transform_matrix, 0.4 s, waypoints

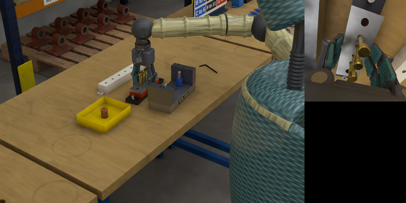R 829 -119 51, 0 0 -100, 94 34 0, 56. Base. Camera -605 1041 1051, 66 -55 -51, -65 -76 -3
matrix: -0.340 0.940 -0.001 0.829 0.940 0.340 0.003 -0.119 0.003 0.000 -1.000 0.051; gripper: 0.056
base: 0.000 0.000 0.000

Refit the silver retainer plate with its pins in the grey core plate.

matrix: -0.340 0.940 -0.002 0.829 0.940 0.340 0.003 -0.119 0.004 0.000 -1.000 0.093; gripper: 0.046
